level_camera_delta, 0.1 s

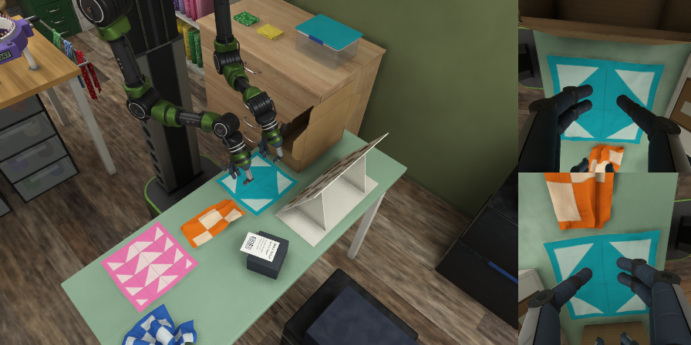R -44 1110 899, 0 100 0, -69 0 72, 33, tips 0 -25 145, 12 24 147, -12 24 147. L 72 1108 1011, 0 100 0, 70 0 -72, 32, tips 0 25 146, 12 -24 147, -12 -24 147. Base. Camera 1204, 2 77 64, 100 -2 0

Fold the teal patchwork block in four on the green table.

R504519498500500500502t500500500i500500500m500501500 L502520498500500500502t500500500i500500500m500500500 B500500500
